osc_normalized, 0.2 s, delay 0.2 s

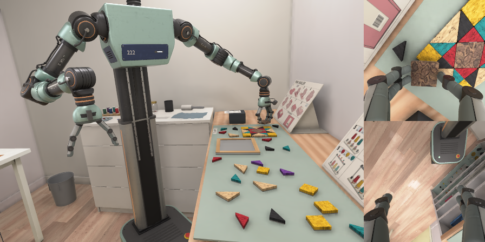R 285 -316 163, 0 0 -100, 0 100 0, 126, tips 0 -75 146, 12 74 147, -12 74 147. L 274 664 55, 0 0 -100, -9 -100 0, 50, tips 0 34 145, 12 -33 146, -12 -33 146. Base. Camera 1026 -420 390, -82 53 -24, 56 83 -8

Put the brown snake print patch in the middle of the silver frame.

[0.000, 0.000, 0.000, 0.000, 0.000, 0.000, -1.00, 0.000, 0.000, 0.000, 0.000, 0.000, 0.000, 0.000, 0.000, 0.000, 0.043, -0.099, -0.001, 0.002, 0.009, -0.234, 0.44, 0.000, 0.000, 0.000, 0.000, 0.000, 0.000, 0.000, 0.000, 0.000, 0.000, 0.000, 0.000]
